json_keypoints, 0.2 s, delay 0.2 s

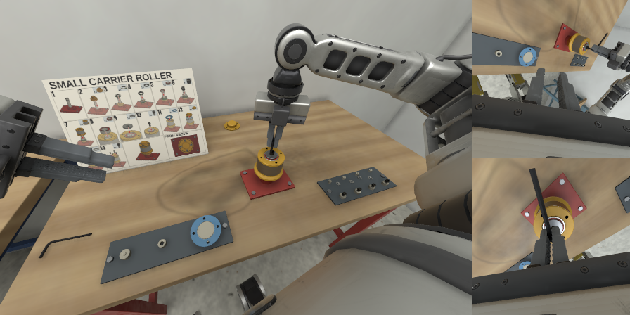R 363 -271 158, 1 0 -100, -61 -79 -1, 6. L 352 78 240, 0 -71 -71, 0 -71 71, 22. Base. Camera 113 -36 421, 64 -32 -70, -45 -89 0
{"right": {"points": [362.1, -271.9, 278.3, 370.5, -261.3, 158.4, 354.9, -281.6, 158.2]}, "left": {"points": [352.4, 163.2, 324.4, 352.1, 63.6, 254.3, 352.2, 93.1, 224.8]}, "base": [0.0, 0.0, 0.000]}

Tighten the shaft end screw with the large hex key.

{"right": {"points": [362.4, -273.1, 275.3, 370.5, -263.9, 155.2, 353.1, -282.8, 155.4]}, "left": {"points": [352.6, 162.9, 324.5, 352.4, 63.3, 254.3, 352.5, 92.8, 224.8]}}
